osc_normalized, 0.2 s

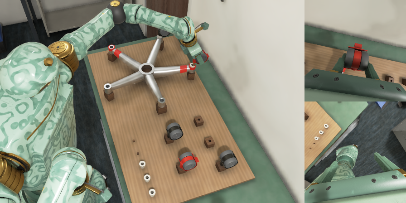R 332 -244 305, 0 0 -100, 0 -100 0, 110. L 580 515 170, 37 22 -90, 50 -87 0, 49. Base. Camera 577 -526 1189, -11 59 -80, 98 20 1

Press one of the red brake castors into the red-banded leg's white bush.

[0.000, 0.000, 0.000, 0.000, 0.000, 0.000, -1.00, -0.038, 0.098, 0.022, 0.000, 0.000, 0.000, 0.28, 0.000, 0.000, 0.000]
